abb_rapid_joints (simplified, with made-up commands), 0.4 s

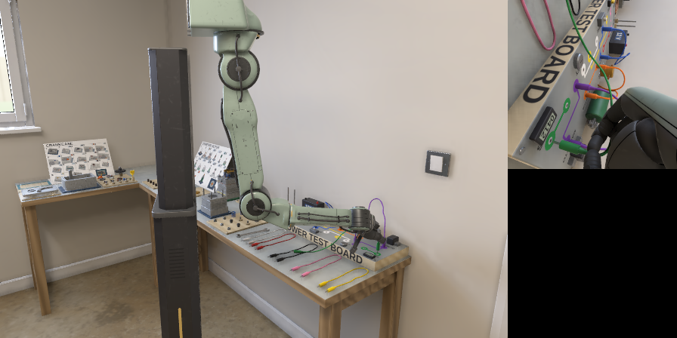R joints 8 1 85 61 -59 -146, 622 89 93, 82 10 -56, -12 99 0, 0, tips 23 46 129, 25 62 131, 8 54 75, -14 51 68. Torso joints 799. Base. Camera -58 -1091 671, 16 96 -23, 99 -16 0
MoveAbsJ [8.3,1.1,84.9,61.4,-59.3,-146.2], v10, fine, tool0;
g_MoveTo 0.0;
Set_thumb [22.8,46.5,128.8];
Set_index [25.4,61.7,130.8];
Set_middle [8.3,53.8,75.5];
Set_ring [-13.5,51.2,67.6];
Set_torso [799.4];
Set_base [0.0,0.0,0.0];

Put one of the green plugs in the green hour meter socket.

MoveAbsJ [8.3,1.4,83.1,62.2,-58.6,-147.7], v30, fine, tool0;
Set_thumb [26.7,70.8,112.4];
Set_index [30.8,38.7,112.7];
Set_middle [8.2,53.9,75.4];
Set_ring [-13.5,50.8,67.8];
Set_base [0.1,0.0,0.0];
